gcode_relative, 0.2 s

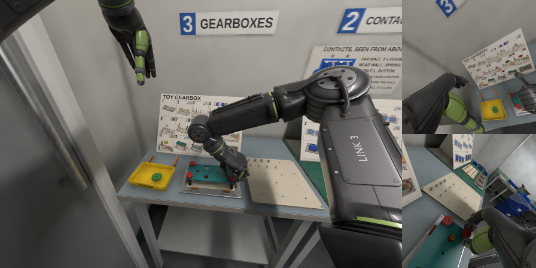R 391 -297 62, -2 -2 -100, -51 -86 3, 17, tips 15 32 124, 24 63 125, 6 64 124, -10 43 56, -22 41 51. L 523 -82 390, -1 0 -100, -94 34 1, 96, tips 15 12 123, 21 -106 124, 4 -106 125, -13 -107 121, -28 -104 102. Base. Camera 104 -40 446, 79 -37 -50, -42 -91 0

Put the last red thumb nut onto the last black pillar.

T1 G91 G1 X0.0 Y-0.2 Z0.6 A0.1 B0.0 C8.0 S2.5
T1 M100 (thumb) -2.1 -12.6 4.6
T1 M100 (index) 0.8 6.7 2.2
T1 M100 (middle) 0.1 6.3 2.7
